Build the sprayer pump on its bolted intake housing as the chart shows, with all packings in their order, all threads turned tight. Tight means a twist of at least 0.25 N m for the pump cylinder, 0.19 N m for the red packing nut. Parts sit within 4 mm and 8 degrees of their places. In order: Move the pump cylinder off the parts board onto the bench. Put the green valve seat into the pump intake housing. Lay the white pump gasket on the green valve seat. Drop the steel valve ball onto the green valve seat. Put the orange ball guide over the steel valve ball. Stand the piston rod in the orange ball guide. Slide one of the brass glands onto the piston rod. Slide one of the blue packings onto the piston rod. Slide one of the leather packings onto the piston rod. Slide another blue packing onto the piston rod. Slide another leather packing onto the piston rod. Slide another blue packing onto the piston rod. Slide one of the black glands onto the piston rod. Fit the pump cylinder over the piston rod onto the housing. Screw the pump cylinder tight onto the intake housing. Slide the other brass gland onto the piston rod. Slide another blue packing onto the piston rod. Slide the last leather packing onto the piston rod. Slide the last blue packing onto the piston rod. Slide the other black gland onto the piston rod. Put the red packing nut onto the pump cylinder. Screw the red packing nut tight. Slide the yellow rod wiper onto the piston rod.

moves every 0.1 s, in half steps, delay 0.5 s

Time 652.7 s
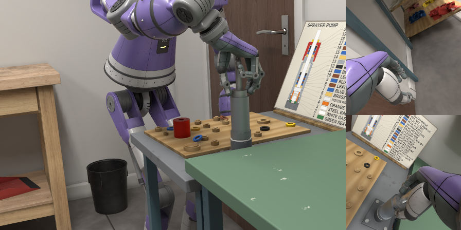C513 R532544508500600500595500530036t515521624i523573625m506572626r490540566e469500557 L566671677500600500439500579034t515478624i521428625m504429626r488428622e551551717

R498500499500588500500t502514497i499494499m500492497r500500498
R499500502500604500500t504523493i499490497m499489495r500500497
R499500502500604498500t504525493i498487497m499487495
R500500502500604498500t504524492i498486496m499485494r500500497
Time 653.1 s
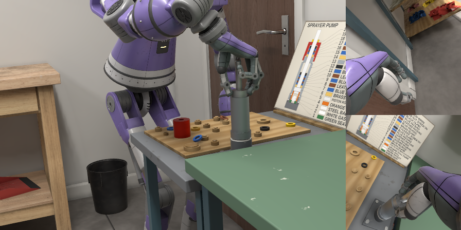C513 R532545508500600500598500520031t514524624i524570626m506569626r490540566e464504557 L566671677500600500439500579034t515478624i521428625m504429626r488428622e551551717

R502500501500606498500i498486496m500486495r500500497
R502500501500608500500
R502500501500610500500i498486496r500500497
R504498501498610500500
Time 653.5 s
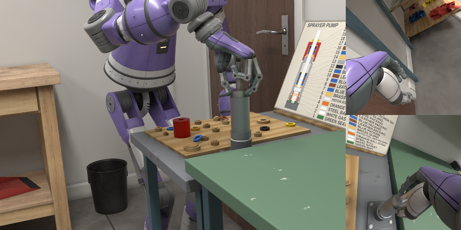C513 R532545508499600500592501460028t514526624i524569625m506568625r490541564e450509558 L566671677500600500439500579034t515478624i521428625m504429626r488428622e551551717

R504498499498608500500
R504498499498610500500t505525492m500489496r500501498
R504498499499608502500
R502498500499604502500e611460524
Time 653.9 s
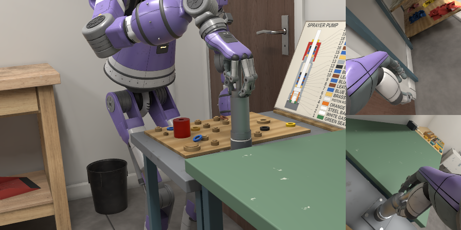C513 R532545508500600501529501404026t514526624i524568625m506567625r490541560e456512559 L566671677500600500439500579034t515478624i521428625m504429626r488428622e551551717

R501498498498592500500t507526492i498488497r500501498
R501498498498574500500
R501498498500538502500
R501498498
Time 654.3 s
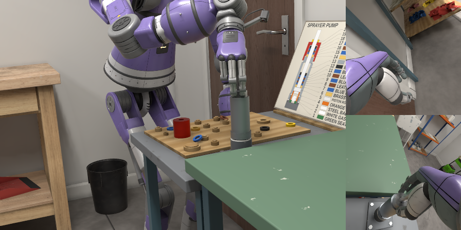C513 R532545508500600500454501411027t512525624i524567625m505566625r490541557e477511563 L566671677500600500439500579034t515478624i521428625m504429626r488428622e551551717

hold
hold
R500500500500500500500
Rt508526492r500501500
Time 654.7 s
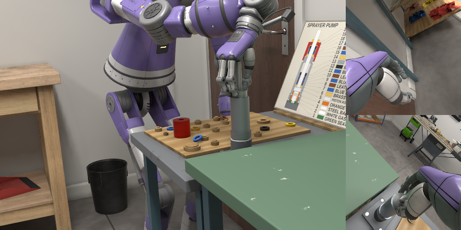C513 R532545508500600500417500444027t512525624i524567625m505566625r490542556e493503567 L566671678500600500439500579034t515478624i521428625m504429626r488428622e551551717

hold
hold
R501500496500492500500t504517496i498491498m500493498
R501498496500480500500t501504499i500498499m500498499
